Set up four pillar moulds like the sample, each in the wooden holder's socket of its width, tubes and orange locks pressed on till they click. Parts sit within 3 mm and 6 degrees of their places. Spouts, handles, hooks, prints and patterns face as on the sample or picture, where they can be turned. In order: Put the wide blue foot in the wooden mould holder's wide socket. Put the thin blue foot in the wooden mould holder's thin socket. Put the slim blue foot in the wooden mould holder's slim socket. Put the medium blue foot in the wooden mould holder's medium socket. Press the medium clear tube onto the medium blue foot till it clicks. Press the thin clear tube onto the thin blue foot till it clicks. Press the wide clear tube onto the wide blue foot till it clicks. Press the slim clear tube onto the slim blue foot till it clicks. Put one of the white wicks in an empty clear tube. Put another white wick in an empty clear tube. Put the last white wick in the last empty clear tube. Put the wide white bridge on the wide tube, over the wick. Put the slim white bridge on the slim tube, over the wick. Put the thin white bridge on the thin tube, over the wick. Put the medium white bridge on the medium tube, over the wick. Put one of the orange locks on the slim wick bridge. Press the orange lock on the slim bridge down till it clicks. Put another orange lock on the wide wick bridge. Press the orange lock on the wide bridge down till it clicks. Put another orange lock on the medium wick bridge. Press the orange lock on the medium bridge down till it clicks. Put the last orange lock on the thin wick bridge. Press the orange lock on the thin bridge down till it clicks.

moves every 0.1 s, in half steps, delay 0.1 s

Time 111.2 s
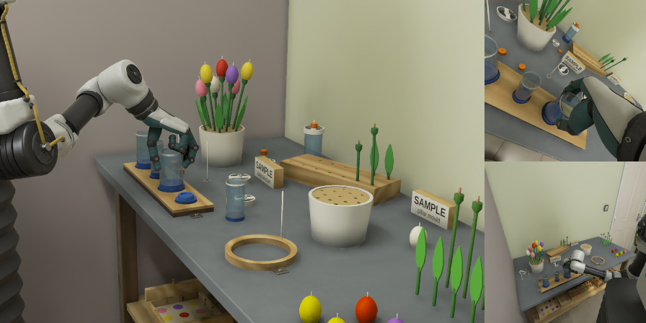C516 R462612623503600500590497543045t512516624i524575625m505576625r490543556l478542551e406582541

R496494500498500502500t505530493i498488498
R496492500t504528494i498488498m500487496
R498490500t502526495m500488497
R498492500500500502500t501525495i499489498
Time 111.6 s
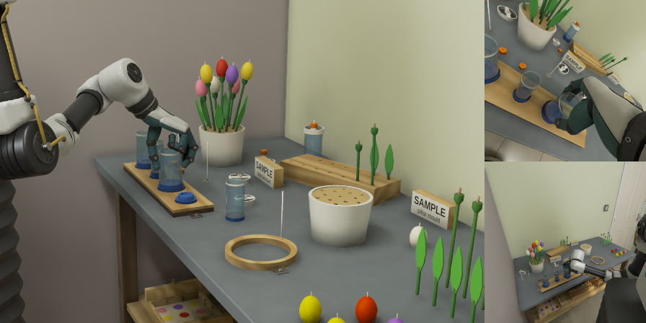C516 R462611622502600499590499543045t515516624i524576625m505576625r490543556l478542551e406582541

hold
R498496502
R496496502t501528494i498488498
Rt501529493i498487498m500486496
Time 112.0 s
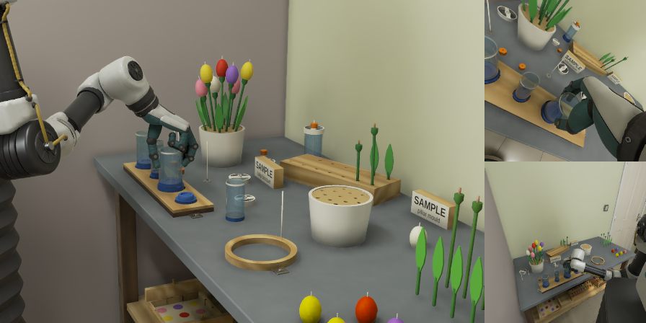C516 R462610622501600499590500543045t515516624i524576625m505576625r490543556l478542551e407582541

Rt502530493
Rt502526495i499488498m501488497
R498500500t501511499i500495499m500495499
R498504500t500499500i500501500m500501500
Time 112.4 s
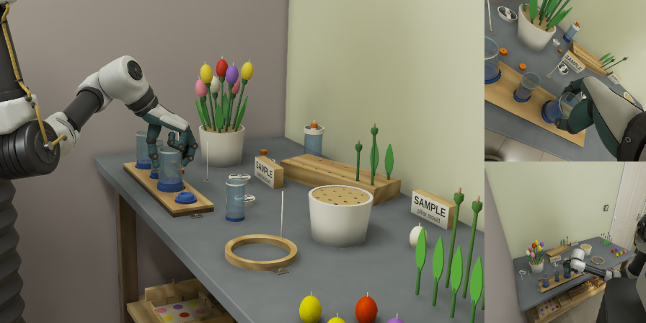C516 R462610622501600499590500543045t514516624i524576625m506576625r490543556l478542551e407582541

Rt500497500i500503500m499503500
R498504502t500495500i500504500m500504500
Rt501491500i499509500m500508500r500498503l500499503
Rt501494500i499509500m501508500r500499503
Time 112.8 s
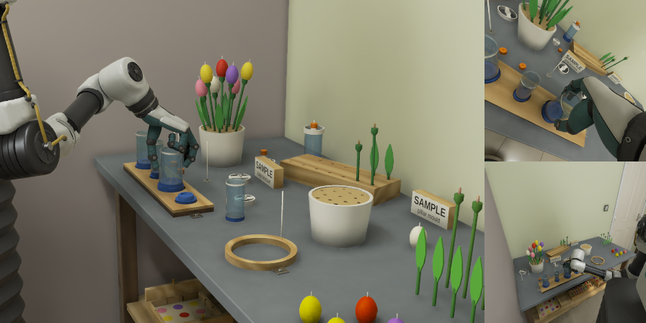C516 R462611622501600499590500543054t514512624i524581625m505581625r490543556l478542551e407582541

Rt501497500i499505500r500498506l501498506
R498496500i500499500m501501500
R498488500m500498500r500500504l500500503
R498476500t500501500m500498500r500500502l500500502
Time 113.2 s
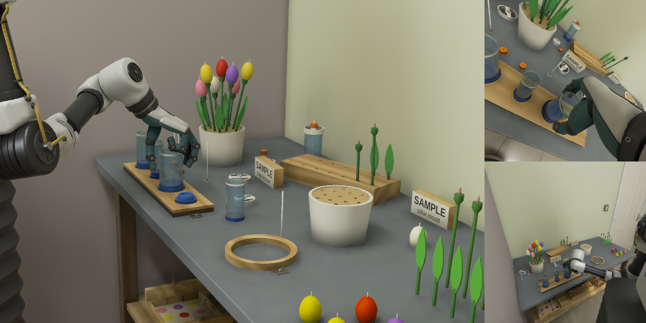C516 R462611622501600499590500543065t515507624i523587626m506588625r490541562l479539557e407582541

R498454502r500500502l500500502
R498436502
R500432502r500500502
R500442502r500499501
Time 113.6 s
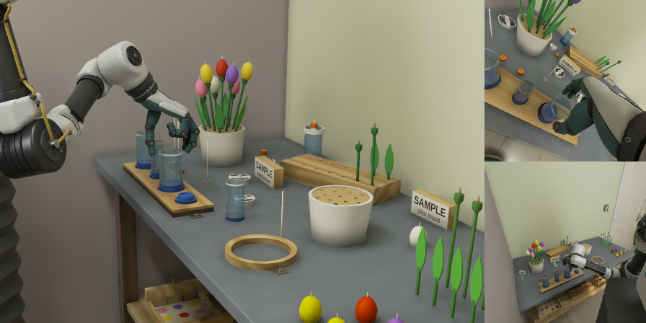C516 R462601622501600500590499543063t515508624i524586626m506586625r490541565l478539559e410582542

R498462502r500499501
hold
hold
hold
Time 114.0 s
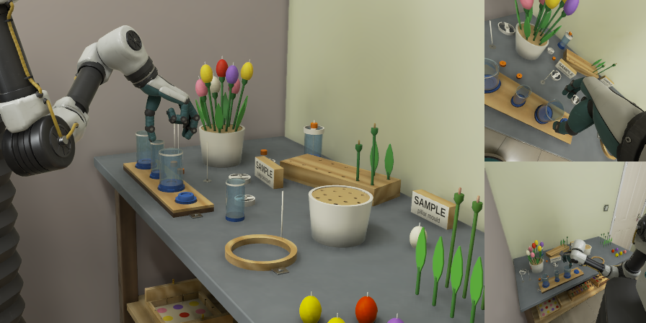C516 R462595622501600499590500543063t515508624i524586626m506586625r490540566l478539559e413581544

B498500497
B493501485
B484502468
B476503452
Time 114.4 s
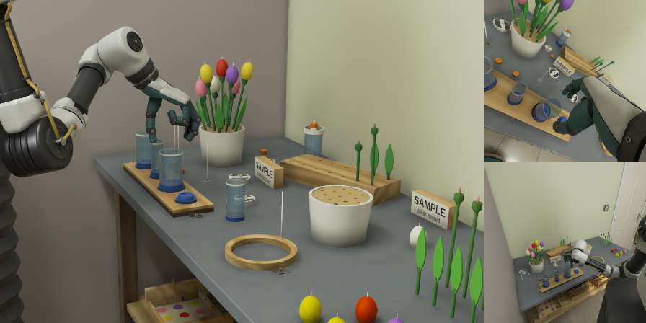C516 R463596617500600499592500540063t515508624i524586626m506586625r490540566l478539559e412581542

B471503443
R495494494 B471504441
B473504446
B480502459
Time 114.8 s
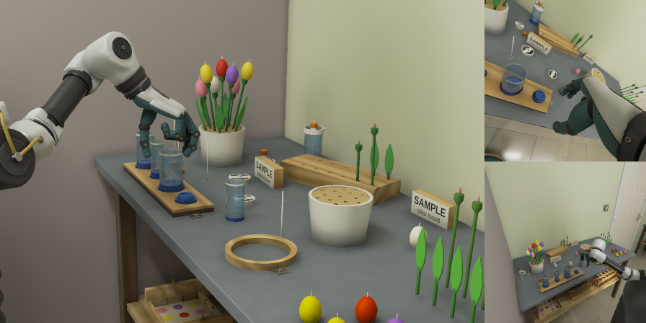C516 R464595584501600500597500524063t515508624i524586626m506586625r490540566l478539559e402581521

R501500510498500500500 B489501477
hold
hold
hold
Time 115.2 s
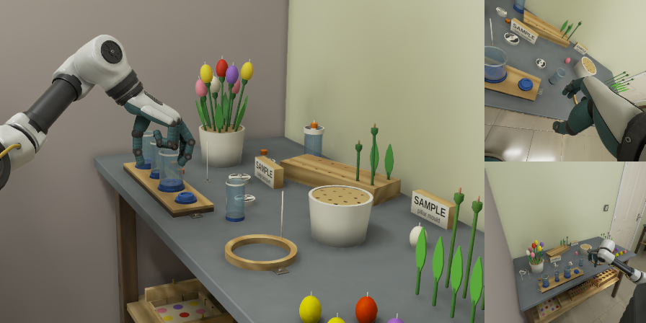C516 R463595574501600499598500518063t515508624i524586626m506586625r490540566l478539559e396581512

hold
hold
hold
hold
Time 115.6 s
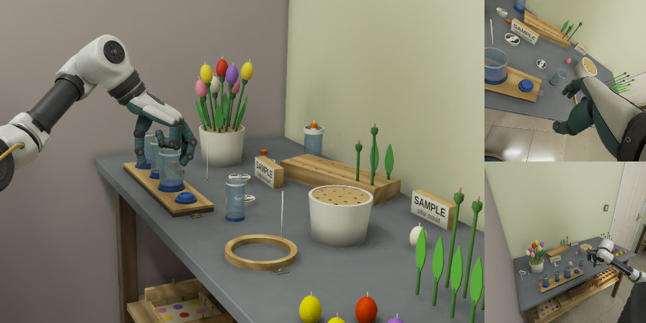C516 R463595574501600499598500518063t515508624i524586626m506586625r490540566l478539559e396581512

hold
hold
R519496510498500500500t500505500i500496500m500495500
R543496518496500500500
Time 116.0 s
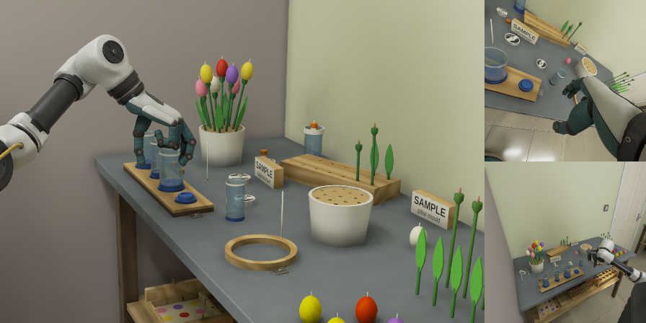C516 R464595574500600499598500518062t515508624i524585626m506586626r490540566l478539559e396581512

R568496528494500500500i500496500m500495500
R583502535492500499500t500504500
R593506538492500497500t501511499i500495500m500495499r500500498l501500498
R593512538492500497500t500503500i500498500m500498500r499500500l501500500
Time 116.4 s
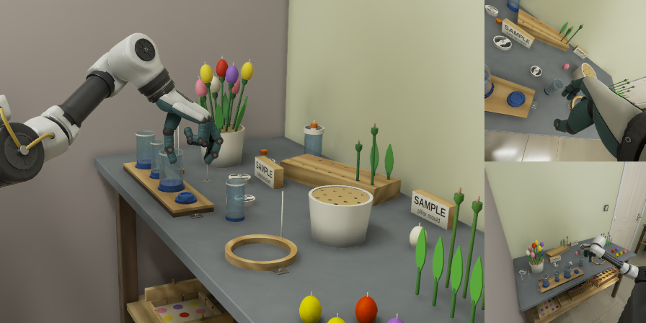C516 R479595580500600494598501518051t515514624i524581626m506580626r490540566l478539559e406578519

R587518535492502497500t500498500i500500499m500501500r500500501
R574524530494502498500i500502500
R550528522496500498500i500501500l500500501
R529526512
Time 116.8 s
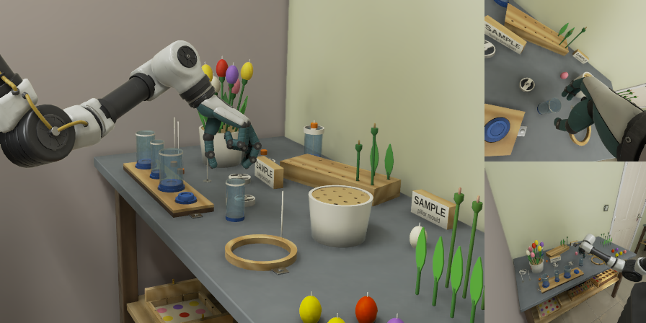C516 R495599586501599489599501517049t515515624i524580625m506580625r490540566l479539559e416574532

R510516505t500499500
R500504500500500498500
hold
R496496500
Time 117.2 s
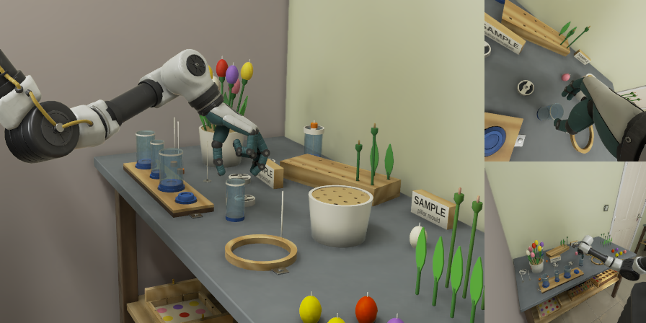C516 R500604588502599488598500517051t515514624i524580625m506580625r490540566l479539560e417573535

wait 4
R496496500
hold
hold
hold
R494514496
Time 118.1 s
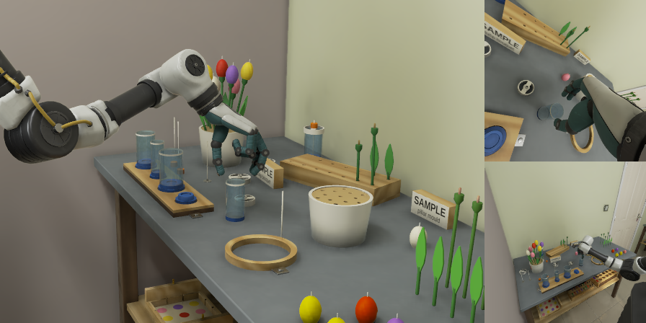C516 R499604588502599488598500517051t515514624i524580625m506580625r490540566l479539560e417573535

R493534493
R492548495
R496550500
R498542500
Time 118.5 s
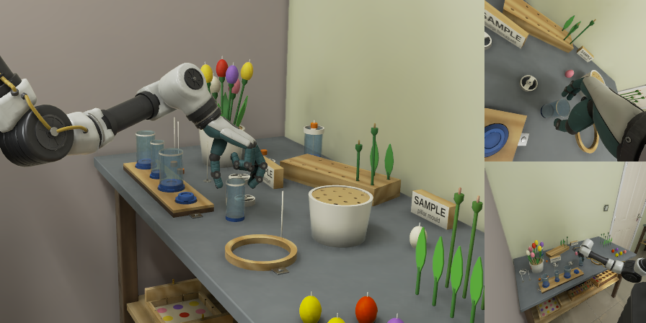C516 R499612587502599488598500517051t515514624i524580625m506580625r490540566l479539560e415574534

R498528500
R498512500
hold
hold
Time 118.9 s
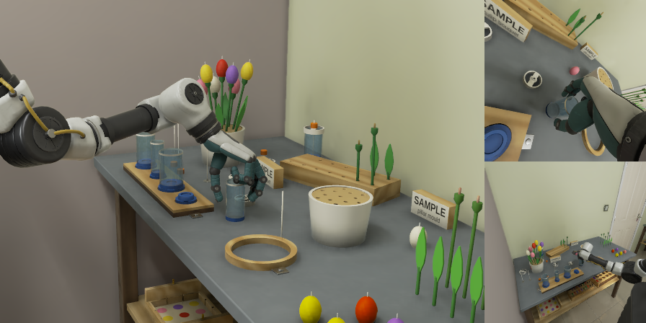C516 R499617587502599488598500517051t515514624i524580625m506580625r490540566l479539560e413575535

Rt500506500i500494500m500494500
Rt500512500i500488500m500488500
Rt500512500i500488500m500488500
Rt500504500i500496500m500496500
Rt501510498i499496499m500497498r500500498l500500499
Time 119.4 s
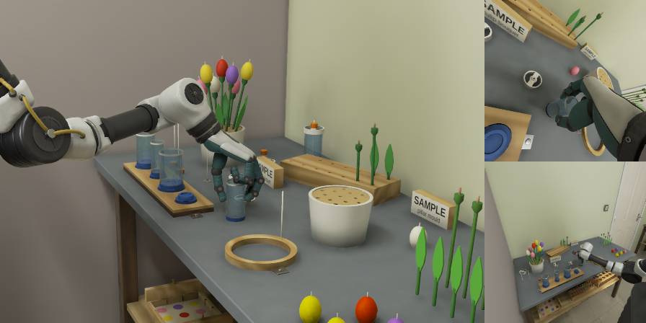C516 R499617587502599488598500517034t515521625i524570626m506570626r490540566l479539560e413575535

Rt502526492i498489497m500490495r500500497l500500497
R498498500t504538484i498482494m500482492
Rt504537485i498481494r500500497l501500497
Rt504538484i498478493m499479492r500500497l501501498
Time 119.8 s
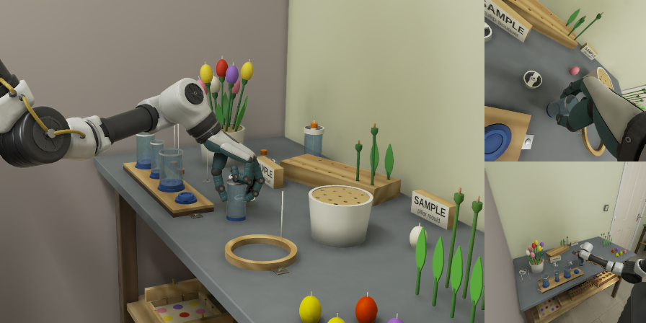C516 R499617587502599488598500517031t515525624i524571625m506571625r490540564l479539557e413575535

Rt504537485r500500497l501501498
Rr500500497l500500498
Rt504536486i497480494m500482493r500500497l500500498
Rt504534487i497482495m500483494l500500498
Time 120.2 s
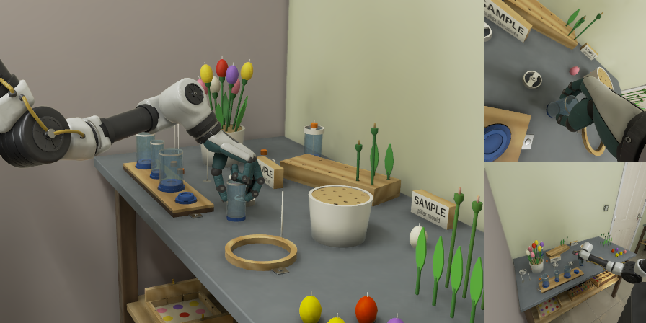C516 R499617587502599488598500517030t515524624i525570625m505570625r490540560l479540554e413575535

Rt503532488i497483495m500484494r500501498l500501498
R496494500t503530490i497484496m500485495l500501498
R494474502t503528491r500501498
R490454505500502500500i498484496m500486495r499501499l500501499
R475442514500508500500t503527491i498485496r499501499
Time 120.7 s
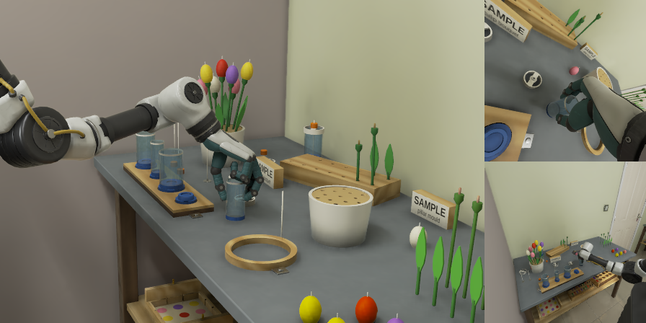C516 R498616587502599488598500517031t515524624i524570626m506570625r491541557l478541552e413575534

R454444526500514500500r499501499
R431452538500518500500r500502499
R416464547498522500500t503528491i498484496
R414480547498524500500
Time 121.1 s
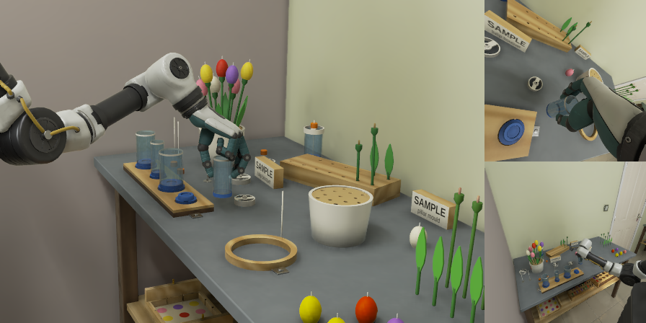C516 R490605592501599489600500508031t515524624i524570626m506570625r490542556l478542551e409576540

R422496544500522500500t503529490i498484495m500485495
R445512530500516500500
R469520515500510500500
R485514507
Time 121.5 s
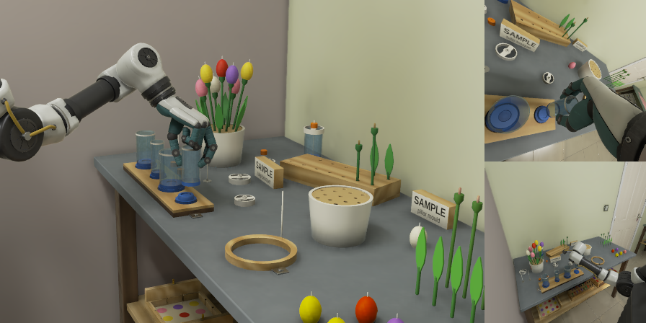C516 R474604601499599488600500493031t515524624i524570625m506570625r490543556l478542551e396577552

hold
hold
hold
hold
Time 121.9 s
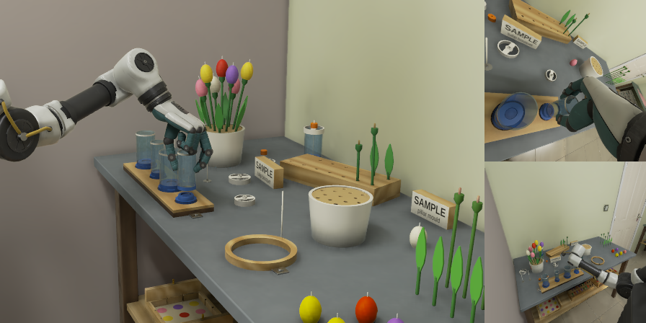C516 R473606602499599488600500491031t515524624i524570625m506570625r490543556l478542551e395577553

R496504500
R494514502502500500500
R494518502
R496516500
R496514500500500498500
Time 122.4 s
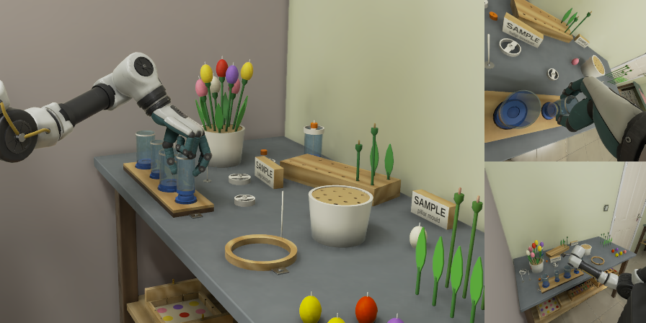C516 R472609602499599489600500491031t515524624i524570625m506570625r490543556l478542551e394578552

R498512500
R498504500
hold
hold
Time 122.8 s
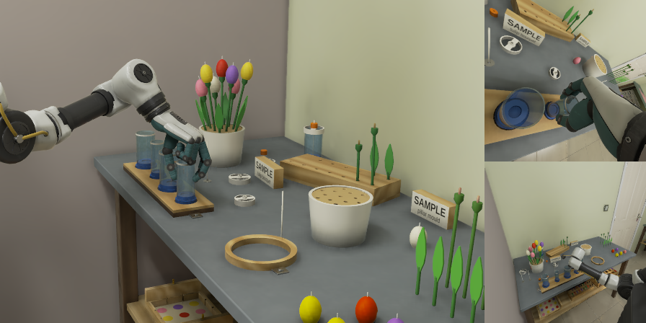C516 R472612602500599489600500491031t515524624i524570625m506570625r490543556l478542551e393578552

R496506500
R496514498
R494522498t504530490
R494528498t504531490
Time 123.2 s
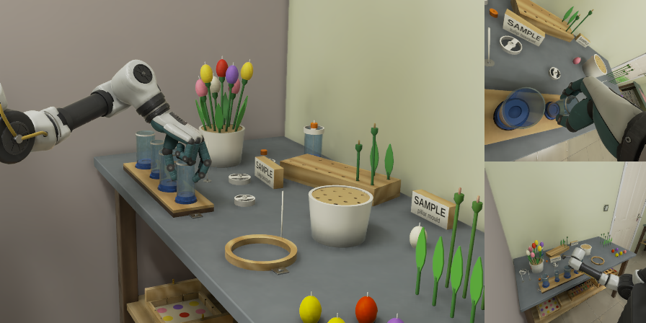C516 R472612602500599489600499491031t515524624i524569625m506569625r490543556l478542551e393578552

R494536498t504532489i498484496
R492542497t504533488m500484494
R492548495i498484495
R492552495t504535487i498483495
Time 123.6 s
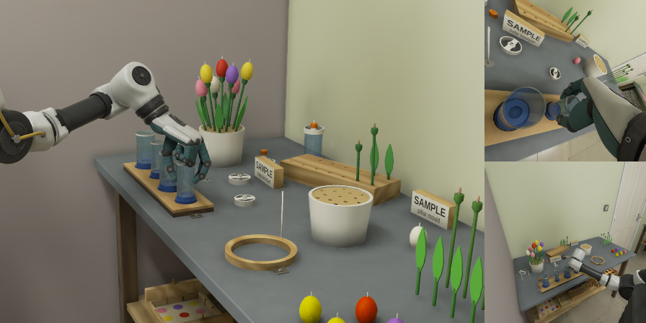C516 R472613602502600490600498491030t514524624i524569625m506569625r490543556l478542551e393578551

Rt505537486i497482495m499482494
R490550495t506539485i497482495m499482494
hold
hold
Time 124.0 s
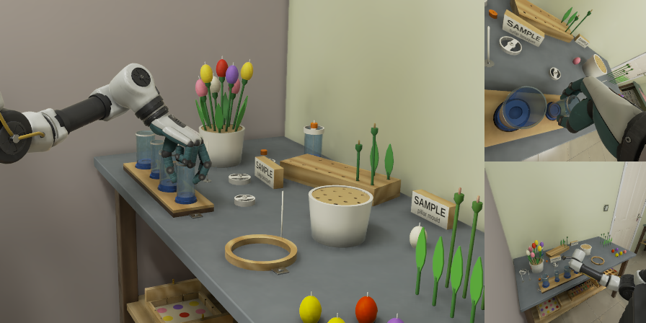C516 R472613602502600490600497491030t513524623i523568625m505569624r490543556l478542551e393578551

R492530495
R494512496
R496502498
R496494498
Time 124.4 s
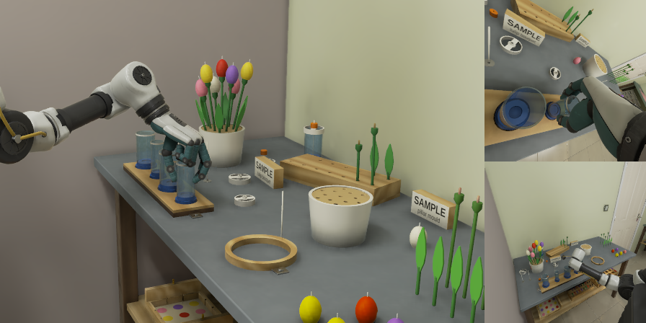C516 R472613602500599490600499491030t513524624i524569625m505569624r490543556l478542551e393578551

R496492498t506538485m500482493
R496492500t505536486m500483493
R496492500t504534488i498482495
hold
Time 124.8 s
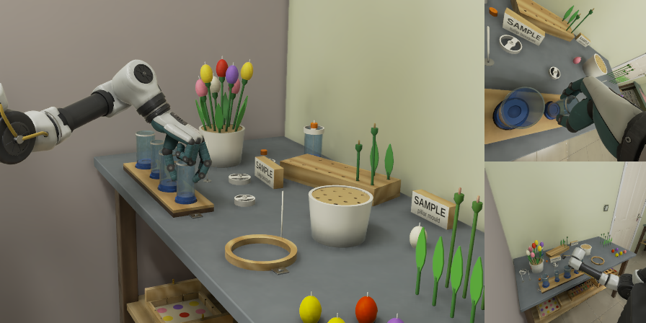C516 R472612602499599489600500491031t514524624i524569625m506570625r490543556l478542551e393578551

Rt504532489i498484495m500484494
Rt503531489m500485494
Rt502524493i498488497m500488496
R498498500t501508498i499496499m500496499
R498502500t500499500i500501500m500501500
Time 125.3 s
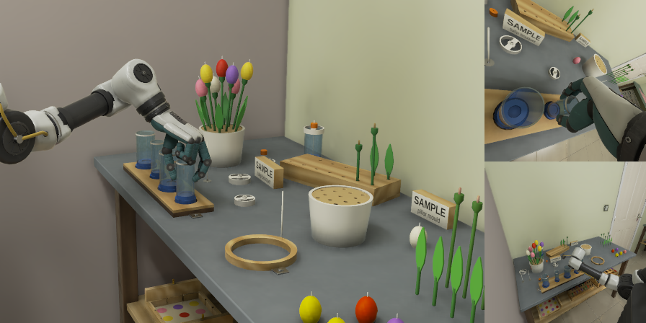C516 R472612602499599489600500491031t514523624i524569625m506570625r490543556l478542551e393578552

Rt500497500i500503500m500503500
Rt500496500i500505500m500505500
R498498500t501492500i500510500m500510500r500498503l501498502
Rt501494500i500507500m500507500r500497504l500499503
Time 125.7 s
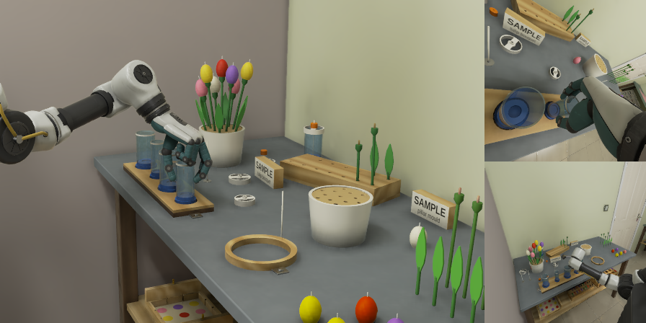C516 R472612602500599489600500491038t514520624i524572625m506573625r490543556l478542551e393578551

Ri500503500m500503500r500499505l500498506
Rt501500500r500499503l500500504
R498488500l500500502
R496474500r500500502l500500502
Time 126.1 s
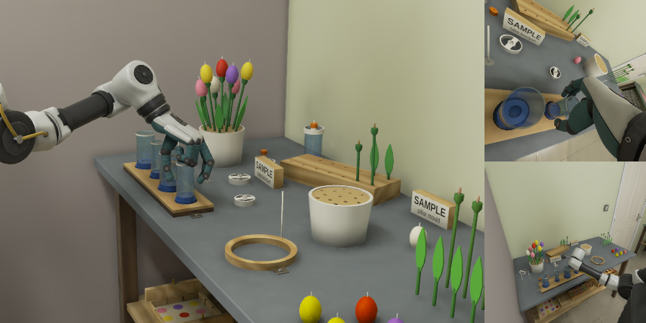C516 R472613602499599489600500491050t515514624i524579625m506579625r490541561l478540556e393578551

R498454500r500500502
R498438502r500500502
R498438500r500500502l501500501
R496450500r500500502
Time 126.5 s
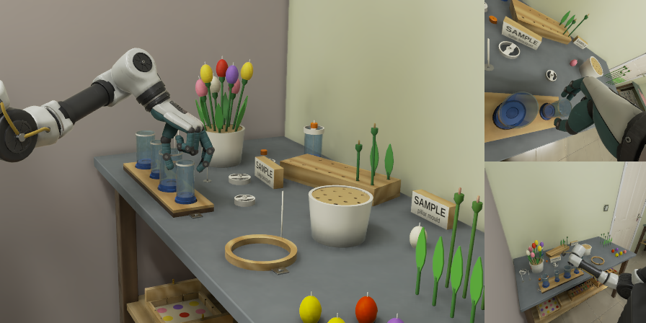C516 R472604602500599489600499491049t515515624i524578625m506579625r490540563l478540558e394577553

R498472500r500500502
R498488500l500499501
hold
hold
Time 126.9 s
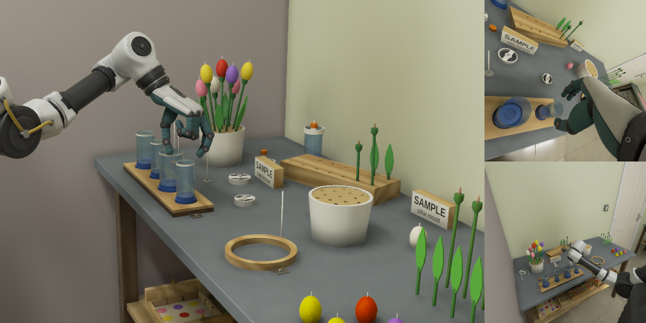C516 R472598602499599489600500491049t515515624i524578625m506579625r490540566l479539559e395576555

Rt506513501i497491501m498490501r500494498l502496499
Rt506516501i498492501m498487498
Ri498491500m499484495
Ri499490499m500485494
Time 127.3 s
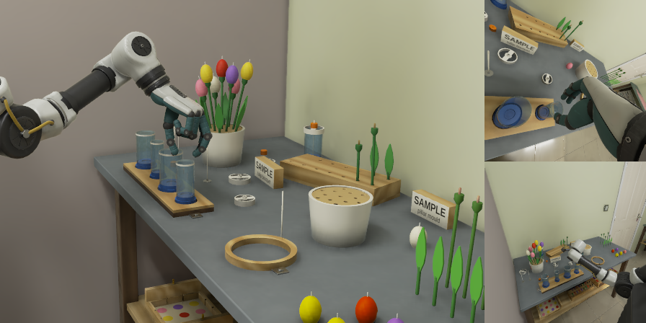C516 R472598602499599489600500491028t520527625i522571626m504568624r490535564l480535559e395576555

Rm501485493
Rm501486492
Rm500487491
Rm500488490
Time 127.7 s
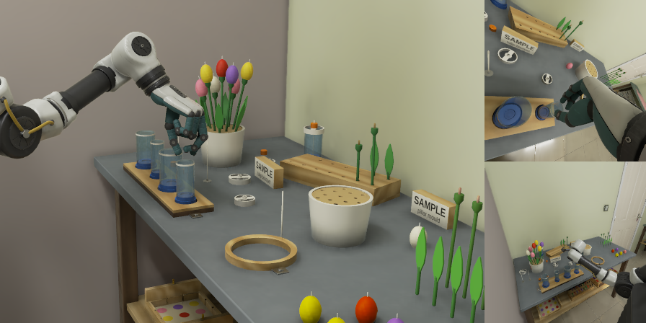C516 R472598602499599489600500491010t521531625i521562625m505550615r490535564l480535558e395576555

Rm501489490
Rm501490489
Rm500491488
Rm500492488
